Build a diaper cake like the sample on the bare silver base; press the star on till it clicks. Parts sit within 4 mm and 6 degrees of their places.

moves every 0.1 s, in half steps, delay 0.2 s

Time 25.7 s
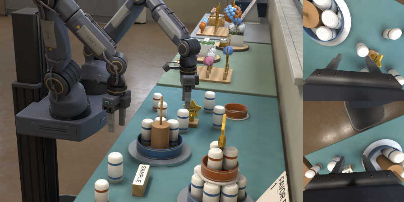C522 R478665595500600500549500587055e424549596 L544664659500600500497500600076e498563707

L547504598502512500500
L547504598502512500500
L549508597500512500500
L549510597500512500500
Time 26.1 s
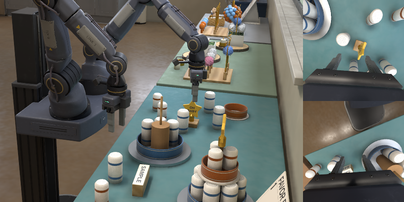C522 R478665595500600500549500587055e424549596 L555665679500600500506500600076e501564718

L549512597500512500500
L549512595500512498500
L547514596500512498500
L544512590500510500500
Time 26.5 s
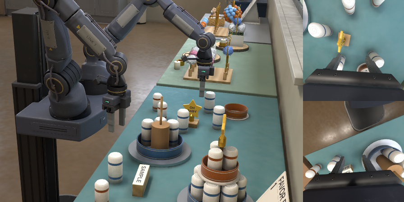C522 R478665595500600500549500587055e424549597 L565667699500600500515500599076e505567728

L536506575
L528502557502502500500
L518500536
L510500521
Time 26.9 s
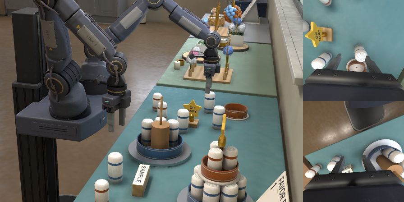C522 R478664595500600500549500587055e424549597 L574669717500600499521501598076e509571736

L503498508
hold
hold
hold
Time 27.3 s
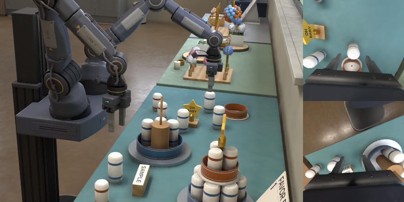C522 R478664595500600500549501587055e424549597 L577670723500600500522500598076e510573738

hold
hold
L498500498
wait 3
R507500513500500500521
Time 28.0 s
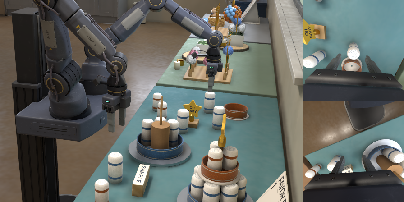C522 R478664595500600500549501587055e424549597 L577670722500600500521500598076e510573737

R519500528500498500500
R529500549500496500500
R536502569500492498500
R537502586500484498500
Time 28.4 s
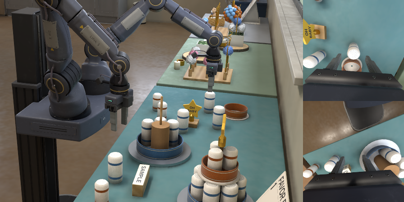C522 R481665599500600499548501587055e426549596 L577670722500600500521500598076e510573737

R539500596502480500500
R539498598502476500500
R543498598502476500500
R551500597500474500500
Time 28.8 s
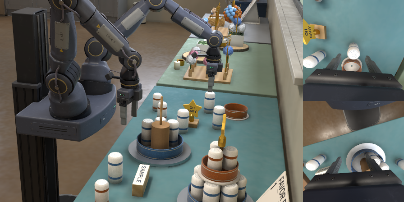C522 R489665617500600500538500592076e437550596 L577670722500600500521500598076e510573737

R558500590500474500500
R566502585502474498500
R573502577502476498500e585530525
R580504568502476500500
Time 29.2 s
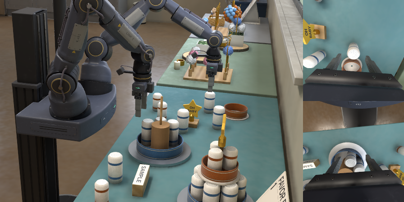C522 R500665637500600499520501598076e453552600 L577670723500600500521500598076e510573737

R587506561502476500500
R590510555500474500500
R592510550500474498500
R592512546502478498500
